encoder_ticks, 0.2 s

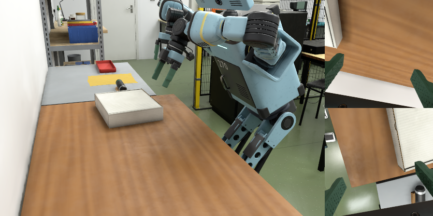R joints 159 40 -108 132 -72 75 172, 378 -142 238, 20 2 -98, 98 7 20, 107. L joints 151 50 -111 121 -97 75 76, 516 225 236, 47 4 -88, -8 100 0, 105. Torso joints 393. Base. Camera 835 1349 561, -26 -90 -35, -96 28 0
3852,2504,816,3554,1226,2905,4009,107,3765,2612,782,3428,946,2907,2915,105,393,0,0,2048

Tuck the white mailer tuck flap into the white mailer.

3856,2505,813,3554,1229,2904,4007,107,3767,2616,781,3432,948,2910,2915,105,393,0,0,2048
